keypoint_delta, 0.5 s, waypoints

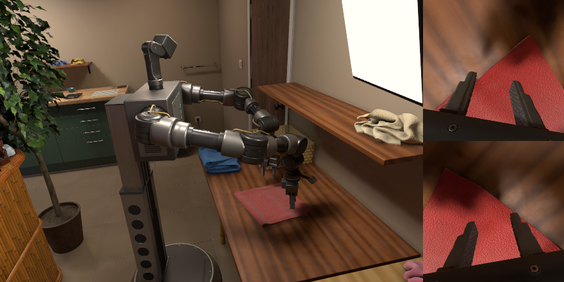R 311 749 1000, 6 100 -3, -34 0 -94, 46. L 249 749 1243, 3 100 6, 83 1 -55, 47. Base. Camera 822, -2 40 92, 100 6 0

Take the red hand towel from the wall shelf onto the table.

R485506496513504476445498517 L479507486495504527464497454 B500500500
